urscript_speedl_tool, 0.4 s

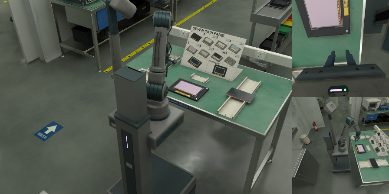R 86 1149 1776, 0 100 -1, -60 -1 -80, 34. Base. Camera 1218, -2 60 80, 100 3 0

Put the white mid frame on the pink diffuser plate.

speedl(in_tool([-0.212, 0.059, 0.011, 0.00, 0.00, 0.00]), a=5)
rq_move(177)
set_base([0.000, 0.000, 0.000])
